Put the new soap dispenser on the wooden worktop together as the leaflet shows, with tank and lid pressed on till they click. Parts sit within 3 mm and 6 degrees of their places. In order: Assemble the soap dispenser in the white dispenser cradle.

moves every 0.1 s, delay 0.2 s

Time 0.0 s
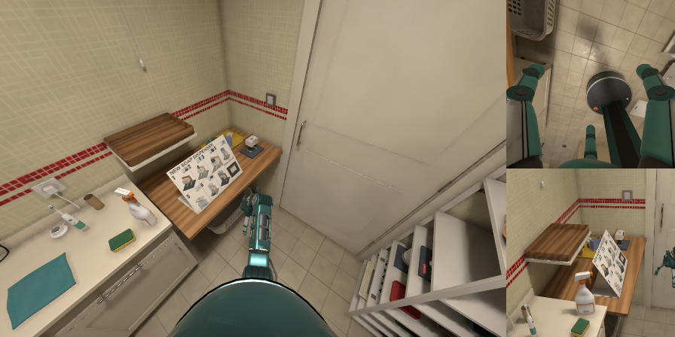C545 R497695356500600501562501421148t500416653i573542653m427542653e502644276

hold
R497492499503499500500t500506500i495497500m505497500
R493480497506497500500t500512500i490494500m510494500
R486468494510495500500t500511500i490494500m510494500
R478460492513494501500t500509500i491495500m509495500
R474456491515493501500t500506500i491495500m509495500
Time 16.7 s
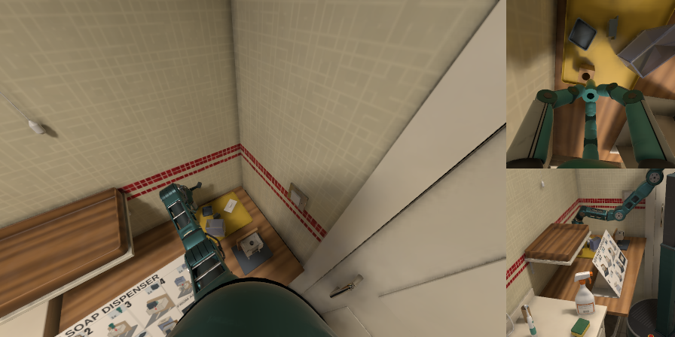C545 R423681357500600501524501403021t500481653i517510653m484509653e465629288

R549484478499514500500i488492493
R549486478499513499500i488492493
R549489478499513499500i488492494m512493494
R549491478499513499500
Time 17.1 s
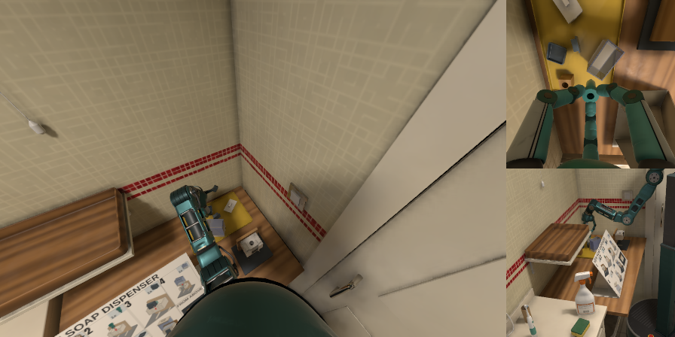C545 R443672348499600501505501400021t500482652i517510652m484509652e475638279

R550492477499513499500
R550492477500513499500
R551493477500513499500i488492494
R551495477499513499500i488491494
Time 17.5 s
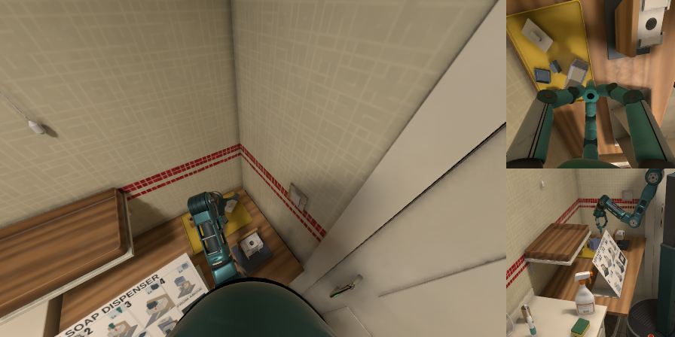C545 R464668338500600501485501401021t500482652i517510652m484509652e485644271

R550498478499513499500i488491494
R548501479500513499500i488491494
R541506482500512499500i488491493
R532511486499509499500i488491493
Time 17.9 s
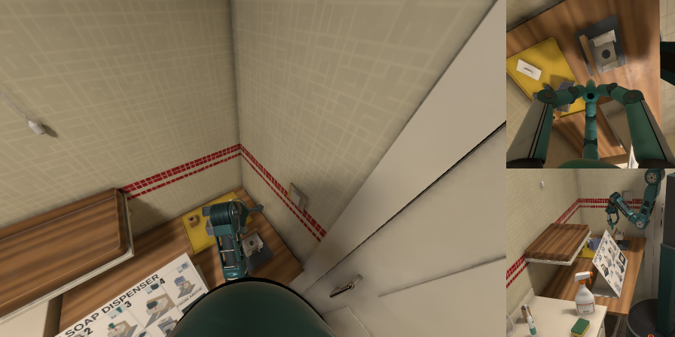C545 R486666328500600501466501406021t500482652i517510653m484509652e493648261

R518514492499506499500i488491493
R507514497500504499500t500508497i492494496m508495496
R501509500i492494496m508495496
Ri492493496m508495496
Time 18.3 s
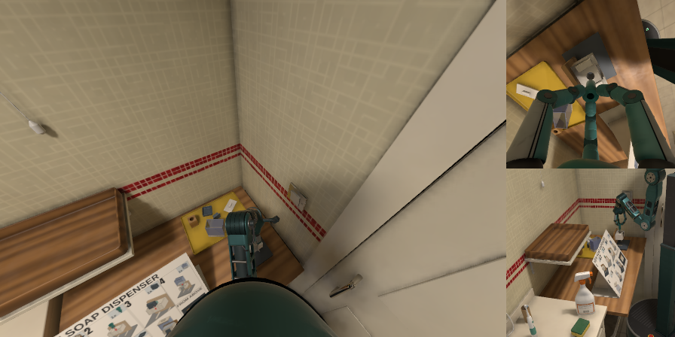C545 R498670323500600501455501411021t500482653i517510652m484509652e497650253

R500501500i492493496m508494496
Rt500508496i492493496m508494496
Ri492493496m508494496
R500504500i492493496m508494496
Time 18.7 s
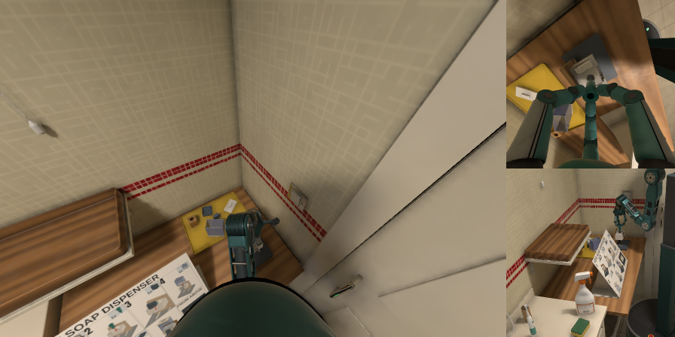C545 R498672323501600501454501411021t500481653i517510653m484509652e498650251

R500509501501500499500i492493496
R500511501i492493496m508494497
R500511500i492493496m508494497
R500508500i492493496m508494496
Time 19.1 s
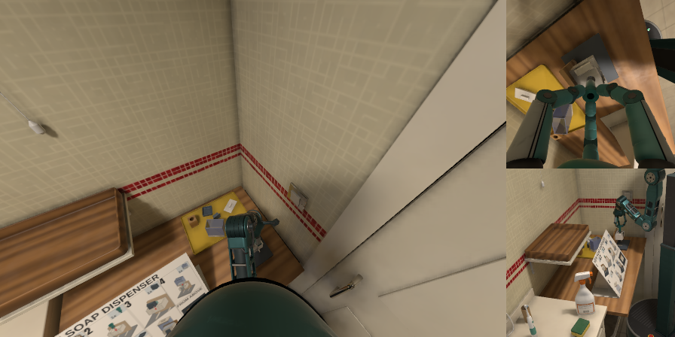C545 R498675323502600502454502411021t500482652i517510653m484509652e498650250

R500506500i492493496m508494496
R500505500i492493496m508494496
R500505500i492493496m508494496
R500505500i492493496m508494496
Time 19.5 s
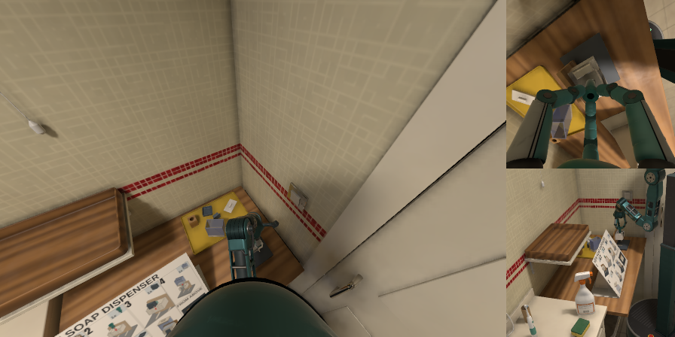C545 R498678323502600502454503411021t500482652i517510653m484509653e498650248

R500505500i492493496m508494496
Ri492493496m508494496
Ri492493496m508494496
Ri492493496m508494496
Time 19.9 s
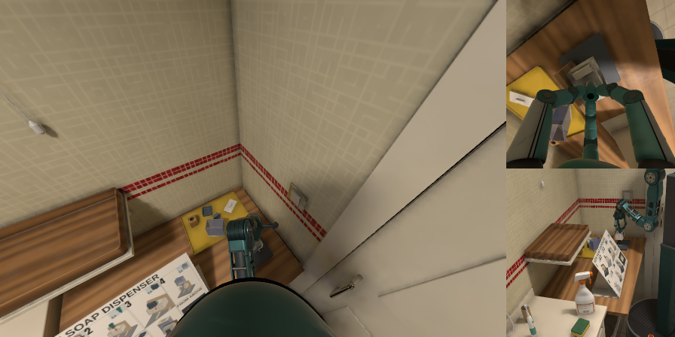C545 R498680323502600502454502411021t500482652i517510653m484509653e499650247

Ri492493496m508494496
R500500500i492493496m508494496
R500503500i492493496m508494496
R500507500i492493496m508494496
R500509500i492493496m508494496
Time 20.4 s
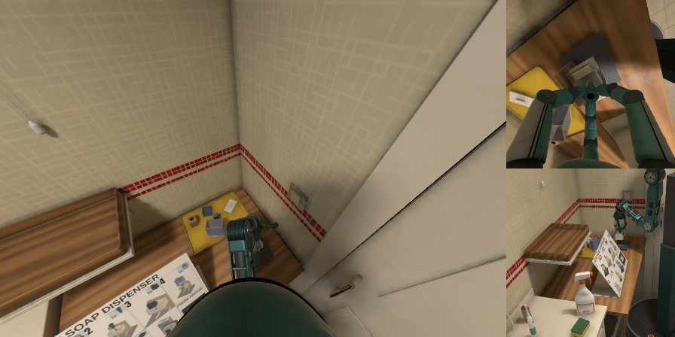C545 R498680323502600502454503411021t500482652i517510653m484509653e499650247

R500509500i492493496m508494496
R501509500i492493496m508494496
R501507500i492493496m508494496
R500505500i492493496m508494496
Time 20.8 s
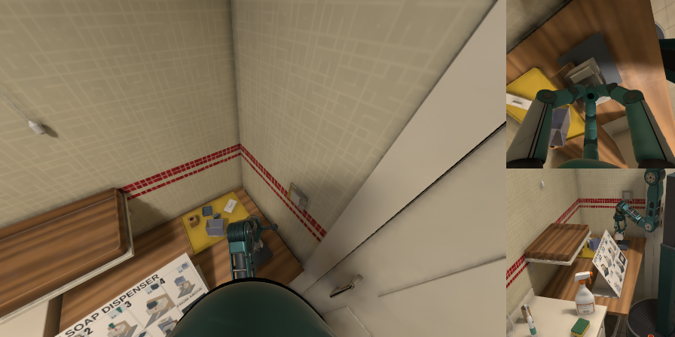C545 R498684323502600502454503411021t500482652i517510653m484509653e499650245

R500504500i492493496m508494496
Ri492493496m508494496
Ri492493496m508494496
Ri492493496m508494496
